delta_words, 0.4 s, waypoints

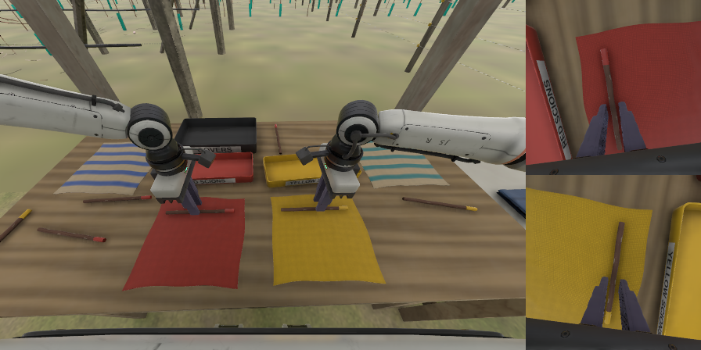R 162 428 270, 0 100 0, -2 0 100, 20. L -189 428 258, 0 100 0, 3 0 -100, 20. Base. Head 0 49. Camera 468, 0 75 66, 100 0 0

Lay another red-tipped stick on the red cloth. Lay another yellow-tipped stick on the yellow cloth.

R right 143 up 27 away 7 cw 4 open 18 L left 124 up 27 near 25 cw 4 open 16 B500500500 E500500
